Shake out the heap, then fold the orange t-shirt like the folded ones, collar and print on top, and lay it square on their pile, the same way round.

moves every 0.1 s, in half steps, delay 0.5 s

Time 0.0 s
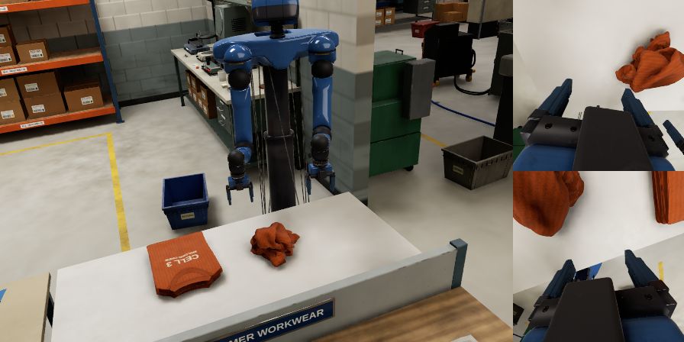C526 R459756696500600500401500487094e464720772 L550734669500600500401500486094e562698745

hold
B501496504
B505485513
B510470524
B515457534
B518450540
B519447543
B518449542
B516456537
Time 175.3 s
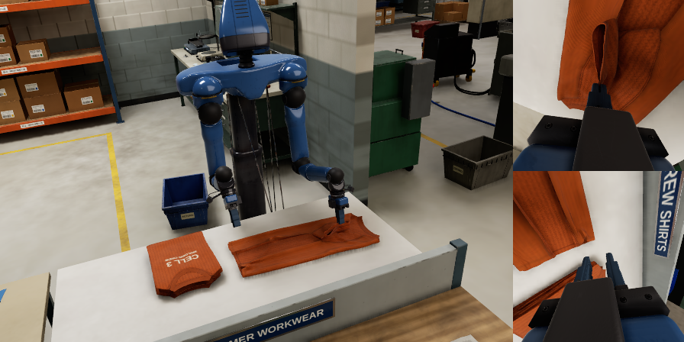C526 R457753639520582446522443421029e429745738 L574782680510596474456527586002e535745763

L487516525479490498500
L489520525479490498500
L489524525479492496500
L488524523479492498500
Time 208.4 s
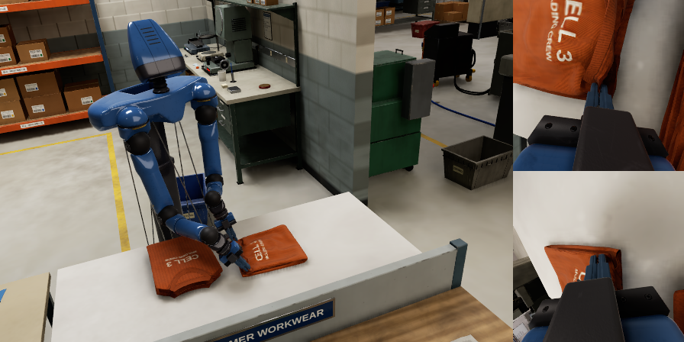C526 R465794619561579501423560476003e374756676 L448794670538590478409531471005e419760760

R497500499
hold
hold
hold
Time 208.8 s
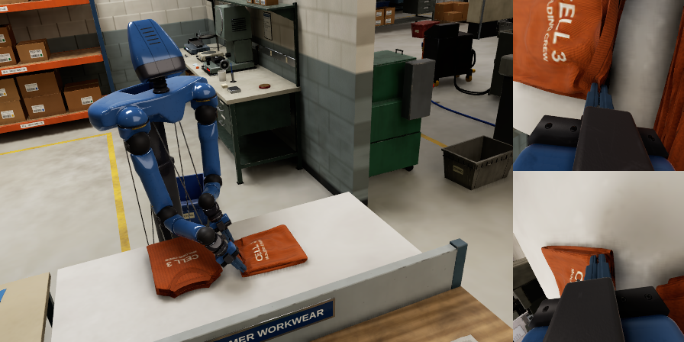C526 R461794618559580500422558476003e372757676 L444794668544588480412538472005e418760758

R500500500498500501523 L500500500500500500521
R497498499 L500498500
R497498499499500503500
hold
R500496500499500503500 L497496499
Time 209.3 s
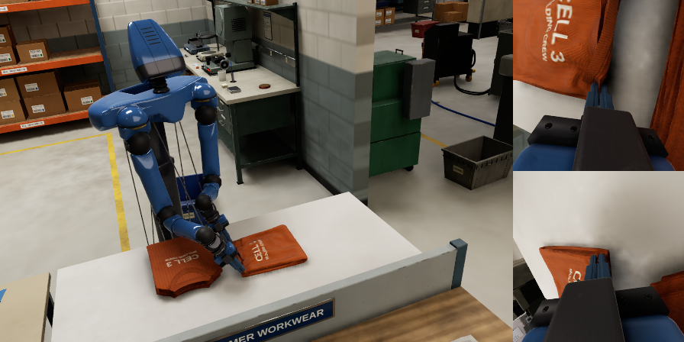C526 R460794617558581500421557476003e372757676 L443794668545587480412539472005e417760758

R497494499499500503500
R492494497499500503500 L492496497
R485494496499500503500 L485496496
R480494494500500504500 L479496492
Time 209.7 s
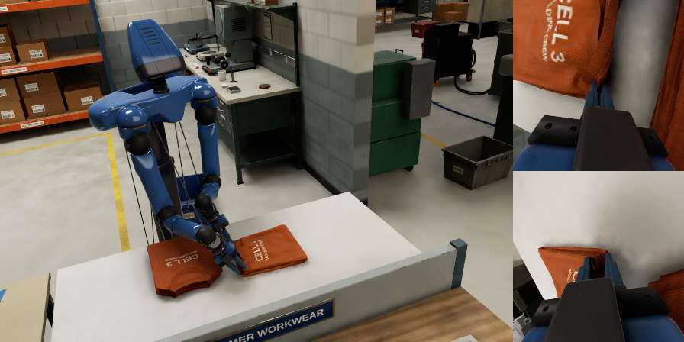C526 R459794617557582499420555475026e372757676 L443794668545587480412539472021e417759758

R476494491500500504500 L476496491
R476492491499500503500 L476496491
R480490494499500503500 L477494493
R482484495498500505500 L480488494497502503500
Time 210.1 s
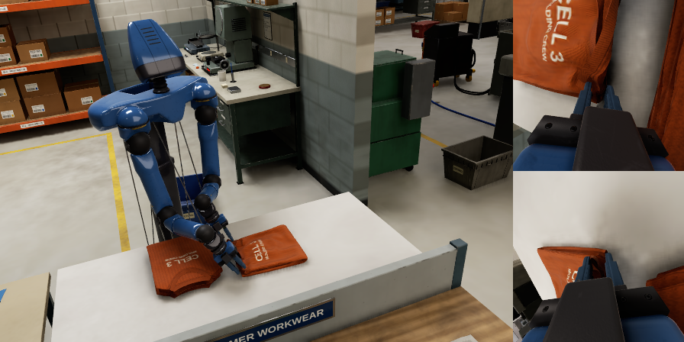C526 R458793616556583499419554475026e372757676 L441793667545587480412539472026e417759757

R487478495496500506500 L484480494495502509500
R489470496497500508500 L487470495493500510500
R492462497497500508500 L489462496493500510500
R493456499497500508500 L491454495493502510500
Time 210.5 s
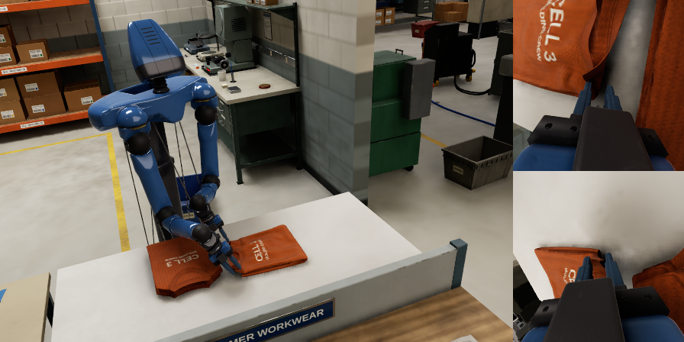C526 R453791615553585498418551475026e371757676 L436792665545587480412539472026e415758755

R495454498499500507500 L492452497495502509500
R497470499 L495468498
hold
hold
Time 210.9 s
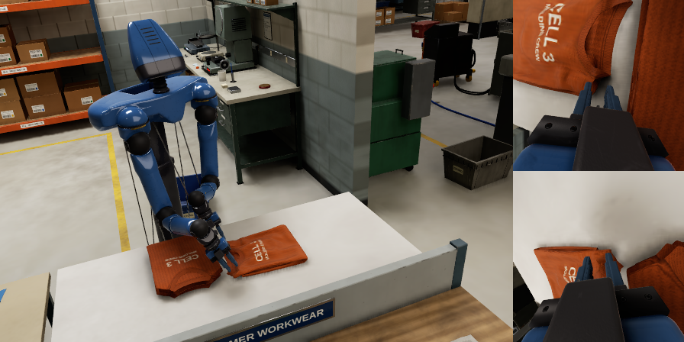C526 R450785614549587496415546474026e372756674 L433786664539589476410532471026e415758754

hold
hold
hold
hold
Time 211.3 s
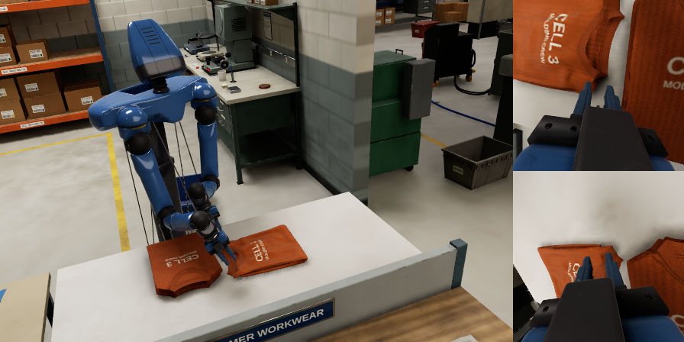C526 R449779613546589495414543473026e374755673 L432780664536590474408528471026e416758753

R500498500 L501498502
R500492500e499492503 L501492502e501492502
R500478500e499478503 L500478500e501478502
R500464500e499464503 L500464500e500464500
R498452501e500458500 L500452500e500458500
R498446501e502458499 L500446500e501456497
R500450500e502458499 L500450500e499458498
R500458500e500460500 L500458500e500460500
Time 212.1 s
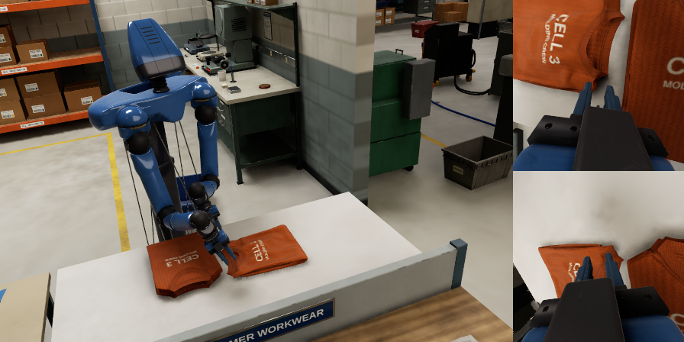C526 R449776613546589495414543473026e374753673 L432777664536590474408528471026e416755753

R500460500e501460502 L500460500e500460500
R500460500e501460502 L500460500e501460502
R501460502e499460503 L498460501e501460502
R501460502e499460503 L498460501e501460502
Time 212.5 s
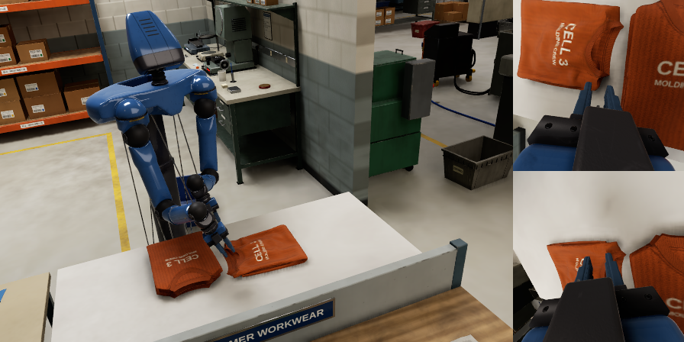C526 R449765613546589495414543473026e374744672 L432766664536590474408528471026e416746752

R500464500e499460503 L500464500e501460502
R500476500e497466503 L500476500e501464506
hold
R500498500
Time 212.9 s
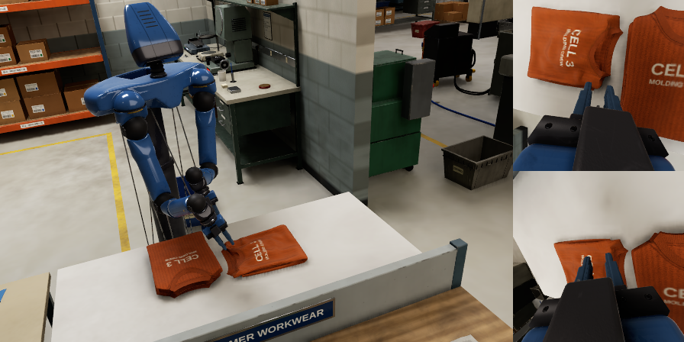C526 R449756613546589495414543473026e374735672 L432757664536590474408528471026e416737752

hold
hold
hold
hold
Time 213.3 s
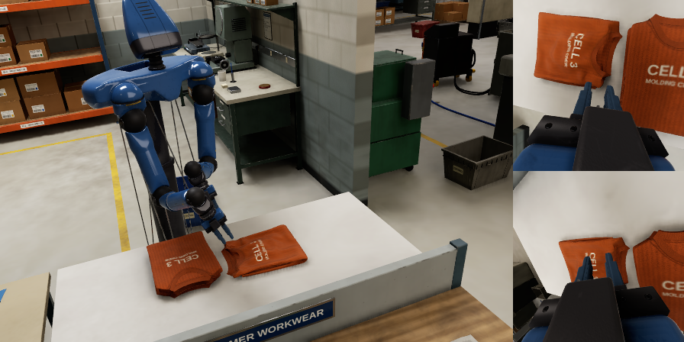C526 R449751613546589495414543473026e374728673 L432752664536590474408528471026e416730753

B500504495
L500498500 B501510486
B502517477
L503498503498500501500 B503523469
B504529461
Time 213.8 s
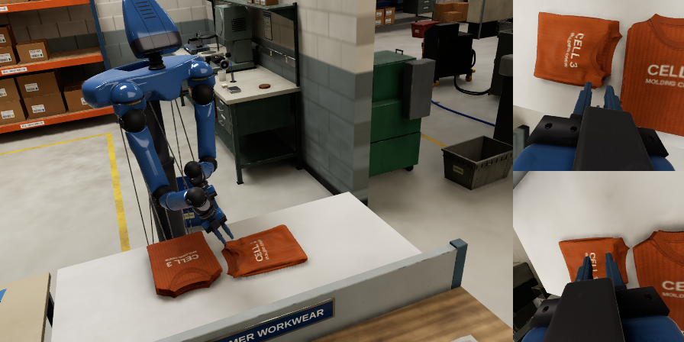C526 R449751613546589495414543473026e374728673 L432752664536590474408528471026e416730753

B505534453
B505539445
B506543439
B507547434
